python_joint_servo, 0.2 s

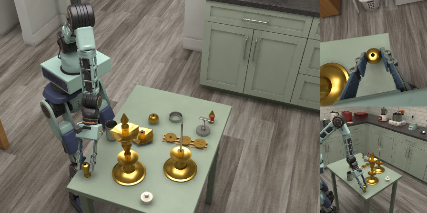R joints 21 41 -5 130 39 -26 -4, 420 -291 859, 28 -49 -82, -87 -50 0, 39. Torso joints 408. Base. Camera 1396 -890 2132, -51 56 -65, 74 67 -1
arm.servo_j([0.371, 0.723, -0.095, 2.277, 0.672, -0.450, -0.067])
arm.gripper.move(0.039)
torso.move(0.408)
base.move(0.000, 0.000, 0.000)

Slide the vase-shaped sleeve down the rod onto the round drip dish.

arm.servo_j([0.353, 0.686, -0.115, 2.289, 0.692, -0.424, -0.086])
arm.gripper.move(0.030)
